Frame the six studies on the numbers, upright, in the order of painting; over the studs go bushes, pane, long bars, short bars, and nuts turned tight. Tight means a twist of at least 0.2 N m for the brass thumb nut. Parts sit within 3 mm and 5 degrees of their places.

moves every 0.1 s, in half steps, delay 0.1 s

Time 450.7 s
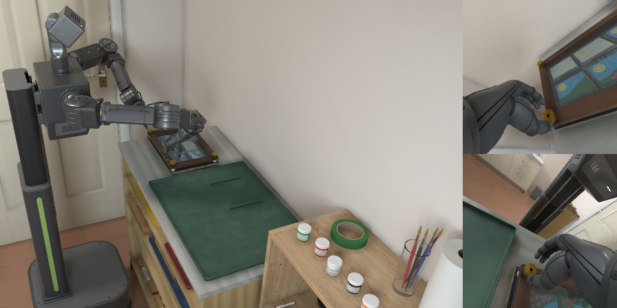C531 R452767681500600500400500490030t513518605i520561605m505561605r492534555l482533550e453689625 L417767751500600500427500431030t513482605i520439606m505439605r492467555l482467550e360691790

R498526499 L496526499
L496516499
hold
L498502499
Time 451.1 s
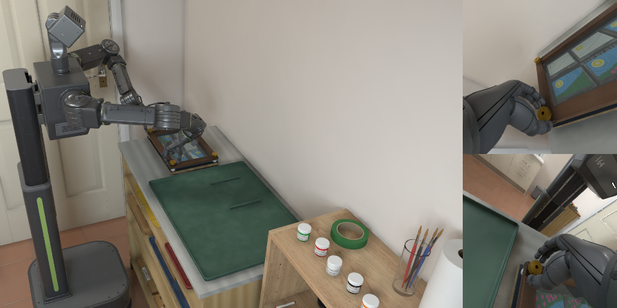C531 R452771681500600500400500490030t513518605i520561605m505561605r492534555l482533550e453690627 L417772751500600500427500431030t513482605i520439606m505439605r492467555l482467550e362692789

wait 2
R496500499500504500500t500505500i500495500m500496500 L498498499500504500500t500494500i500506500m500504501
R496498499500508500500 L498498499500508500500
R496498499500514500500t500505500i500494500m500496500 L498498499500512500500t500494500i500506500m500505500
R498498499500518500500t500501500i500499500m500501500 L498498499500516500500t500496499i500502499m500502499
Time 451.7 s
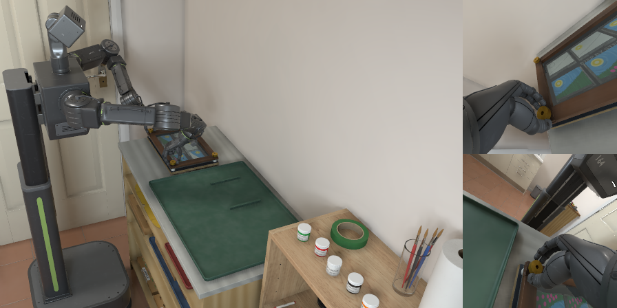C531 R452772681500600500400500493023t513521605i520556605m505557605r492534555l482533550e453691627 L417772751500600500426500433023t513479605i520444606m505442606r492467555l482467550e361692790

R498498499500528500500t500510498i500496499m500497499r500500499l500500499 L498498499500528500500t501486496i499506498m500505498r500499499l501500499
R498500499500542500500t502522492i499490496m500491496r500500497l500500498 L498498499500544500500t502476491i498511496m500509496r500500497l501500498
R498500499501572498500t504533485i498484494m499485494l501500498 L499500497500576500500t502474489i498513495m500510495e432504527
R496498499501600498500t505532485l501500498 L498498499500610500500t502473489m500510496l500500498e404510532
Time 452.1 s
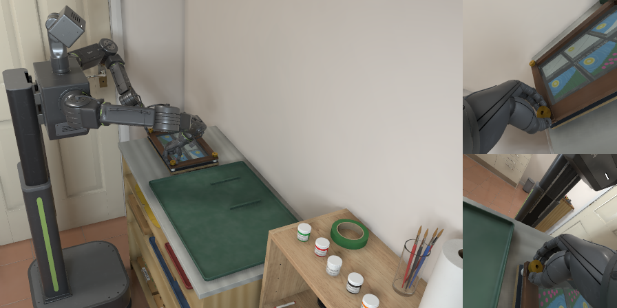C531 R452772681500600499400500506019t512523604i520555605m505555604r492534554l482533549e453691624 L417772750500600500418500443018t513477605i520445605m505445604r492466554l482467549e358691791

R496498499500620500500t506533485i497483494m499487495r500500498l501501498e486502398 L498498499500634500500r500500498l500500498e403502529
R496498499502626501500t507531486m500489496r500500498e480506396 L496498499498642499500t503470486i498514495m499511495r500500498e426488521
R496498500502606501500t507528488i498486495m501491496r500500498l500500498 L498498499498620495500t503473488i498513495m499511495r500500498l501499498
R497496501504580501500t506523492i499490497m501494498r500500498l500500498 L501496498498590495500t502476490i498512496m500510496r500500498
